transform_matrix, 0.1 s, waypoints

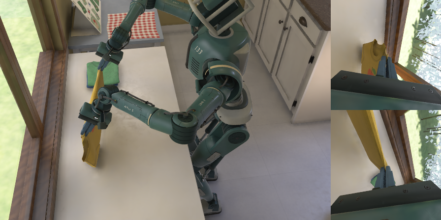R 553 -33 1042, 51 -3 -86, 86 -4 51, 3. L 563 359 1046, 53 11 -84, 85 -3 53, 4. Base. Camera 255 1209 2053, 0 -69 -72, -100 0 0
right matrix: 0.045 0.857 0.514 0.553 0.999 -0.037 -0.026 -0.033 -0.003 0.515 -0.857 1.042; gripper: 0.003
left matrix: -0.031 0.850 0.526 0.563 0.993 -0.033 0.113 0.359 0.113 0.526 -0.843 1.046; gripper: 0.004
base: 0.000 0.000 0.000

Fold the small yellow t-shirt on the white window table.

right matrix: 0.055 0.848 0.527 0.531 0.998 -0.044 -0.034 -0.032 -0.006 0.528 -0.849 1.029; gripper: 0.001
left matrix: -0.024 0.844 0.537 0.541 0.993 -0.041 0.109 0.361 0.114 0.535 -0.837 1.031; gripper: 0.001
